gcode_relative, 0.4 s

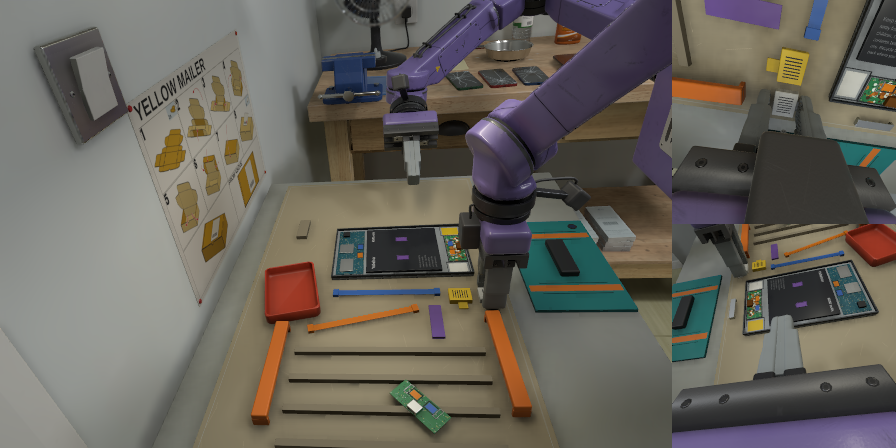R 494 -117 90, -2 89 -45, 100 2 0, 0. L 401 105 30, 1 0 -100, 1 -100 0, 30. Base. Camera 522 568 449, 14 -82 -55, -99 -10 -10

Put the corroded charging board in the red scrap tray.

T2 G91 G1 X13.0 Y-39.9 Z23.3 A0.0 B0.0 C0.2 S29.7
